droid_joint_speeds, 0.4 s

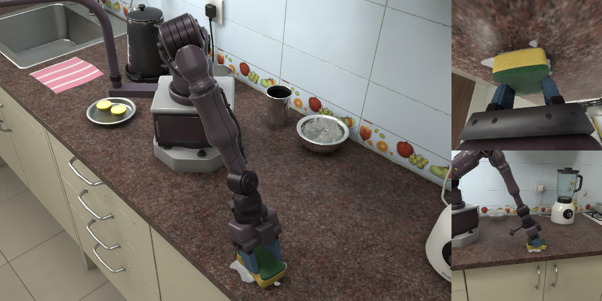R joints 0 57 23 108 54 -10 -82, 418 173 28, 34 25 -91, -60 80 0, 49. Camera 1031 114 815, -78 -2 -63, -3 100 0

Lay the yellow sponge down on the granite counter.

[0.07, 0.03, 0.16, 0.11, -0.04, -0.18, 0.01, 0.50]
